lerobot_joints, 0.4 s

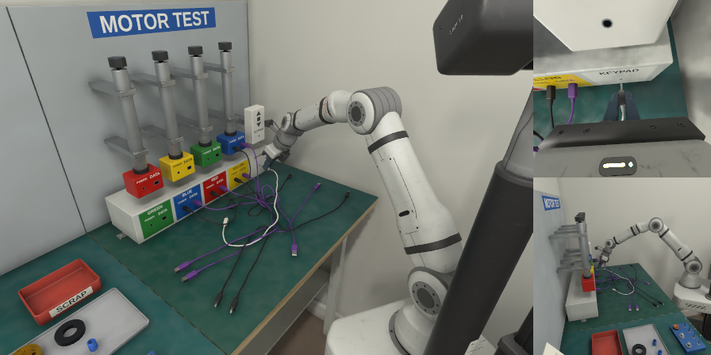R joints -9 38 80 22 35 -39, 770 154 54, 43 28 -86, 54 -84 0, 11. Torso joints 329. Base. Camera -269 484 616, 83 -26 -49, -30 -95 0
{"j1.pos": -8.5, "j2.pos": 38.2, "j3.pos": 80.5, "j4.pos": 22.0, "j5.pos": 34.6, "j6.pos": -39.5, "grip.pos": 10, "t1.pos": 328.6, "forward.pos": 0.0, "left.pos": 0.0, "turn_left.pos": 0.0}

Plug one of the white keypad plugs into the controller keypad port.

{"j1.pos": -8.7, "j2.pos": 38.8, "j3.pos": 79.2, "j4.pos": 21.7, "j5.pos": 35.2, "j6.pos": -39.2, "grip.pos": 0, "t1.pos": 328.6, "forward.pos": 0.2, "left.pos": 0.0, "turn_left.pos": 0.0}
